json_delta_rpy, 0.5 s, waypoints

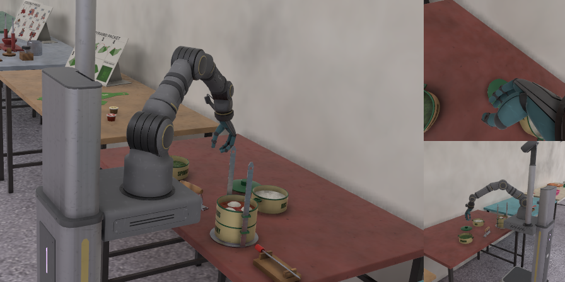R 493 313 907, -39 19 -90, 90 -15 -42, 22, tips 13 22 104, 18 57 105, 3 56 105. Base. Camera -661 -1362 1589, 53 79 -31, 84 -53 8

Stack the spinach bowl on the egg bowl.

{"arm": {"position": {"x": -40.4, "y": 122.6, "z": -65.7}, "rotation": {"roll": 5.9, "pitch": -4.2, "yaw": -11.3}, "grip": 0.27, "thumb": {"thumb_x": 0.0, "thumb_y": 0.6, "thumb_z": 0.0}, "index": {"index_x": 0.4, "index_y": -0.7, "index_z": 0.3}, "middle": {"middle_x": 0.0, "middle_y": -0.7, "middle_z": -0.7}}, "base": {"forward": 0.0, "left": 0.1, "turn_left": 0.0}}
